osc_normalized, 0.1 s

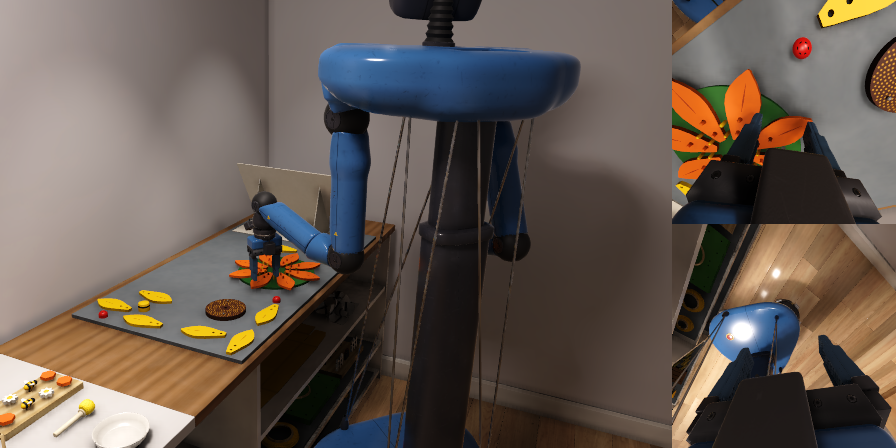R 240 -215 768, 0 0 -100, 0 -100 0, 94. L 343 346 810, 0 -1 -100, -9 100 -1, 60. Base. Camera -1228 828 1527, 86 -39 -32, -40 -91 4

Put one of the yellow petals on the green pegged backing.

[0.000, 0.000, 0.000, 0.000, 0.000, 0.000, -1.00, 0.019, 0.176, 0.004, 0.010, 0.000, 0.084, -0.49, 0.000, 0.000, 0.000]
